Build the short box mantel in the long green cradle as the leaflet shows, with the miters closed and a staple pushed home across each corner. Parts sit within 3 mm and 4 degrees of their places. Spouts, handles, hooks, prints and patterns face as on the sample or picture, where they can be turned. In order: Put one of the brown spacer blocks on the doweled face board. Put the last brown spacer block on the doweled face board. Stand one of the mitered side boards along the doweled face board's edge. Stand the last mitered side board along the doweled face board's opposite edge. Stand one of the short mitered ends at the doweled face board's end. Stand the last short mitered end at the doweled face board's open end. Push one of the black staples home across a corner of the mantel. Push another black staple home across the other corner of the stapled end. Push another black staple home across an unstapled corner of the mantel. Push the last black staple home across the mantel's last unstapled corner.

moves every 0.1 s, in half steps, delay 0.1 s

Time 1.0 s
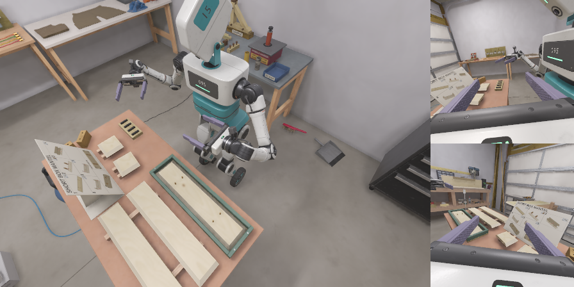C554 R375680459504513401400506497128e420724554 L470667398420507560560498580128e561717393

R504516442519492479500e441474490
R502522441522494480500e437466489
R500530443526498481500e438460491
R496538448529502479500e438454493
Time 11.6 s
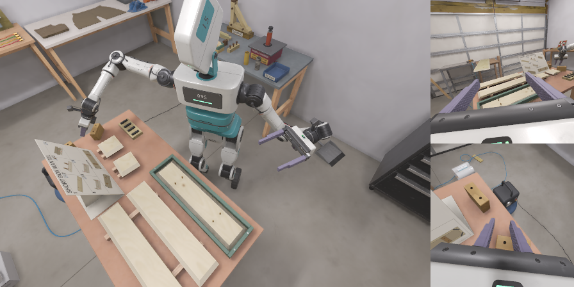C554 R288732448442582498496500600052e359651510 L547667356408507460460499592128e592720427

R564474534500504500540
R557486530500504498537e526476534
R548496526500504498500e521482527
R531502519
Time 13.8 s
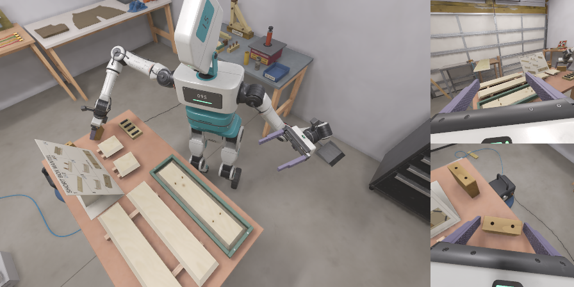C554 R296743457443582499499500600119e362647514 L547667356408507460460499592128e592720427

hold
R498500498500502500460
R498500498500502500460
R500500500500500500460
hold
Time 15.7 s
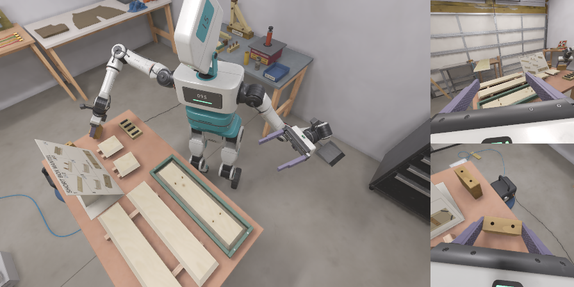C554 R297737455443582497494500600095e363645516 L547667356408507460460499592128e592720427

R540444445500468500500
R545458430500464500500
R547472420500464500500
R552484415500464500500
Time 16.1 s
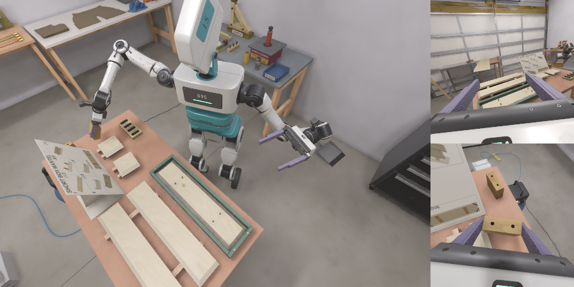C554 R306726443445582484471499596095e366641519 L547667356408507460460499592128e592720427

R557490414498462500500
R560494416498462500500
R565496422500464500500
R570498427500464498500
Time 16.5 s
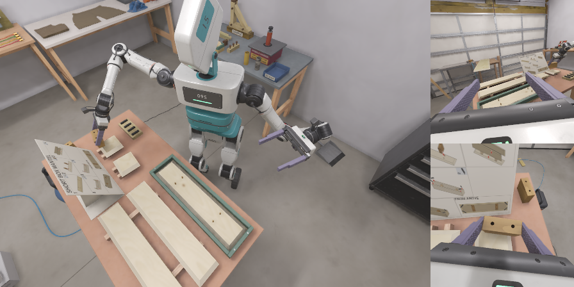C554 R319724424452582469445500584095e364644516 L547667356408507460460499592128e592720427

R575498432500464498500
R582496437498462500500
R586496442498462500500
R587498446500464500500
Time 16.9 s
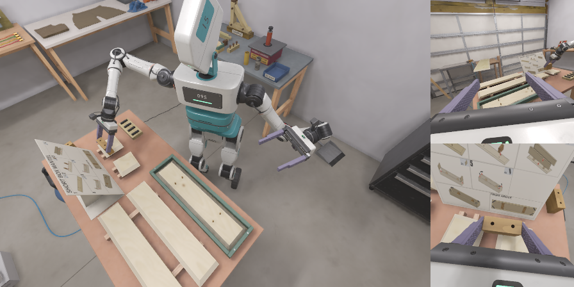C554 R336723409463582456424500565095e361648512 L547667356408507460460499592128e592720427

R588498449500464500500
R592498452500464500500
R593496454500464498500
R594498458500462498500
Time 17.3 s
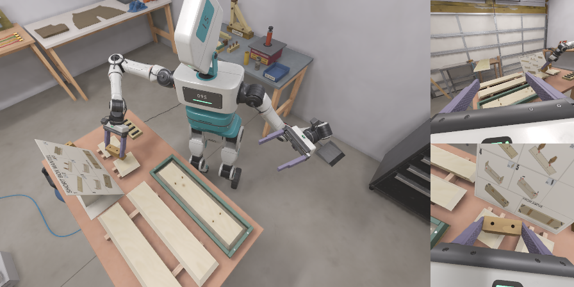C554 R359723397478582448408500538095e357656505 L547667356408507460460499592128e592720427

R594498460498462500500
R596498463498464500500
R596496463500464500500
R596496463500464498500
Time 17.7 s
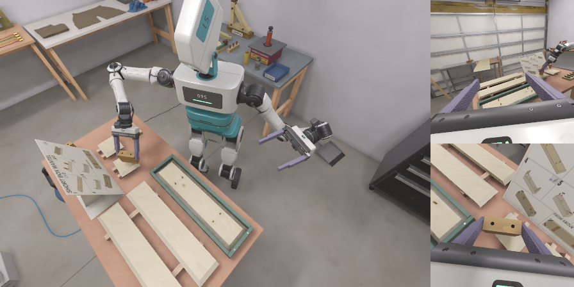C554 R377722389491582443401500514095e355662498 L547667356408507460460499592128e592720427

R598496463498462498500e494540442
R597496465498462500500
R597496465500464500500
R597498465500464500500
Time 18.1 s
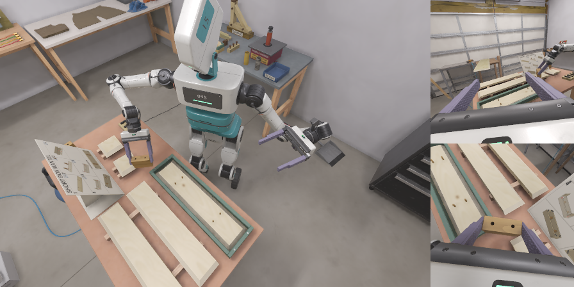C554 R398721381508582443401500486095e353672485 L547667356408507460460499592128e592721427

R595498465500464500500
R595500467500464498500
R595498467498464498500
R593502466498464500500
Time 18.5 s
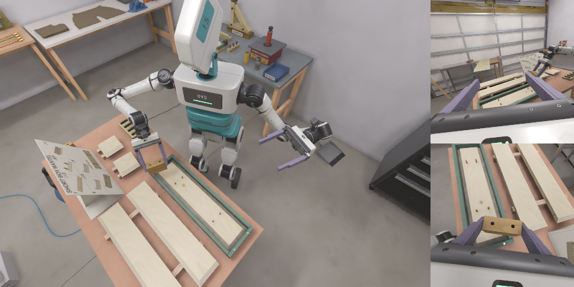C554 R422721373525582449410500456095e357683462 L547667356408507460460499592128e592720427

R591508466500464500500
R582518468500466500500
R569526473498468500500
R549526482498476500500
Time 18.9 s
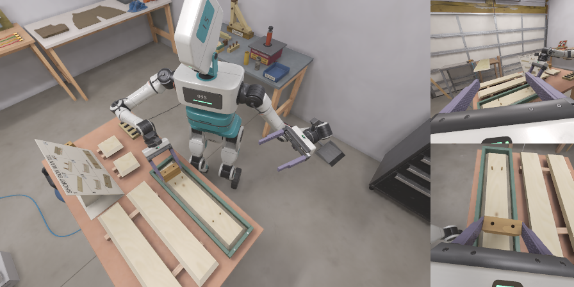C554 R439724366536582456423500436095e363688450 L547667355408507460460498592128e592720427

R529520490500486498500
R513510497500494500500
R502504500500498500500
hold
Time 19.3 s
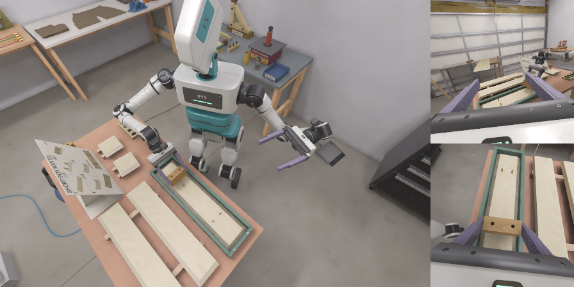C554 R444728364541582460430500429095e367690444 L547667356408507460460499592128e592720427

hold
R500502500
R500508500
R500514500
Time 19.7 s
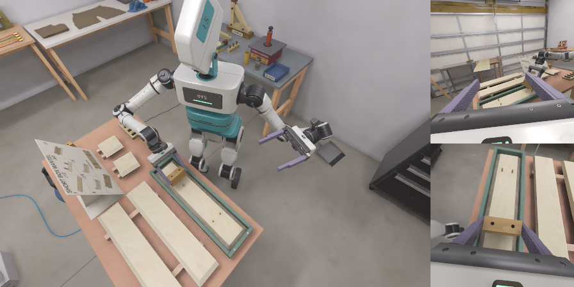C554 R444728364541582460430500429095e366691445 L547667356408507460460498592128e592720427

R500516502
R502516502
R502516502
R500518502502500502500
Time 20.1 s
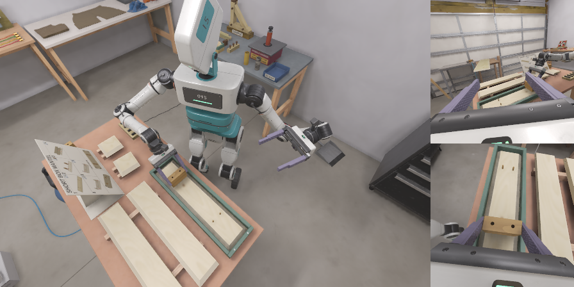C554 R445732365541582460430500429095e367692446 L547667356408507460460499592128e592720427

R497524504504500503500
R497530504505500503500
R497532504
R497534505505500503500
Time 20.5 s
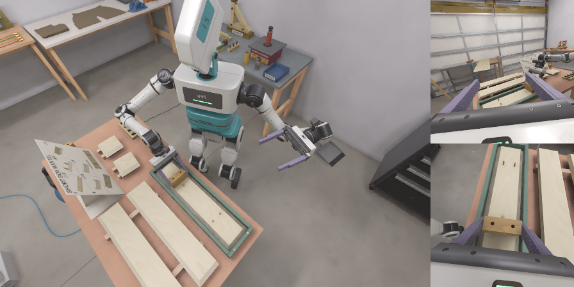C554 R445735365540583461430500429095e367693446 L547667356408507460460499592128e592720427

R497544505
R494550507
R494554507509502506500
hold
hold
